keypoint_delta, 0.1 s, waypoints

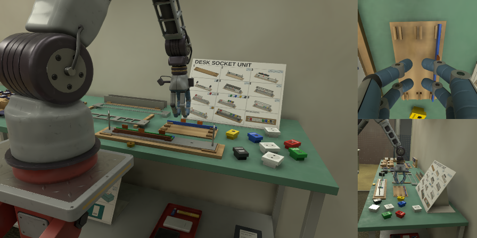R 22 250 875, 10 99 -2, 29 -1 96, 13, tips 18 -15 146, 18 15 147, -18 14 147, -18 -15 146. Base. Camera 322, 1 30 95, 100 -4 0

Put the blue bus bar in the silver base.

R530509537502499501500499493t500500500i500500500m500500500r500500500
